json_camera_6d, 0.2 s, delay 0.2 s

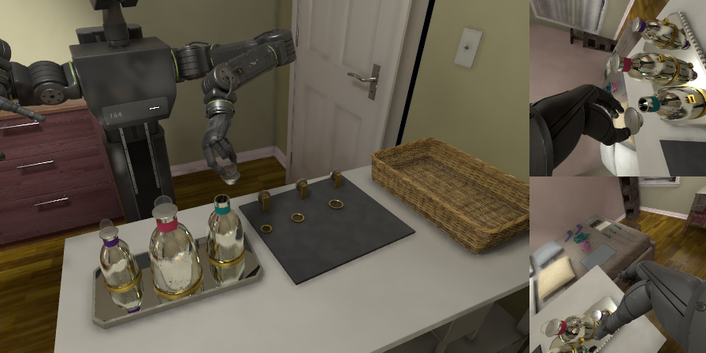R -474 -81 669, 77 62 16, -50 74 -46, 81, tips 13 -10 103, 18 89 104, 3 90 105, -11 90 102, -24 88 86. L -83 -22 793, 48 85 21, 54 -47 70, 24, tips 13 -21 104, 20 -58 105, 6 -58 105, -9 -35 48, -18 -35 43. Base. Camera 673, 0 -84 -55
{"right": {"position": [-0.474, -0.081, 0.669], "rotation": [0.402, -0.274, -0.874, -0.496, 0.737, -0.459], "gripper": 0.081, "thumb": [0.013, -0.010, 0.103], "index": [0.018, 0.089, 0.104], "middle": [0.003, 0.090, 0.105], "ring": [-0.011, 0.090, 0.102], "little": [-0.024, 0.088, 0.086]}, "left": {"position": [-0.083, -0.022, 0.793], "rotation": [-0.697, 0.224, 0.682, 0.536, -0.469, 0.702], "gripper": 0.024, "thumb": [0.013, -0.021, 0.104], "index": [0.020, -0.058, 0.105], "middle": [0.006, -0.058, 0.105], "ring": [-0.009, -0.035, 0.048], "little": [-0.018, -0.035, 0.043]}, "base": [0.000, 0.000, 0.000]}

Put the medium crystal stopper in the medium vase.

{"right": {"position": [-0.474, -0.081, 0.669], "rotation": [0.404, -0.273, -0.873, -0.496, 0.737, -0.460], "gripper": 0.081, "thumb": [0.013, -0.010, 0.103], "index": [0.018, 0.089, 0.104], "middle": [0.003, 0.090, 0.105], "ring": [-0.011, 0.090, 0.102], "little": [-0.024, 0.088, 0.086]}, "left": {"position": [-0.103, 0.006, 0.780], "rotation": [-0.677, 0.208, 0.706, 0.579, -0.443, 0.685], "gripper": 0.010, "thumb": [0.014, -0.035, 0.100], "index": [0.019, -0.050, 0.103], "middle": [0.005, -0.050, 0.102], "ring": [-0.009, -0.035, 0.047], "little": [-0.018, -0.035, 0.043]}, "base": [0.000, 0.000, 0.000]}
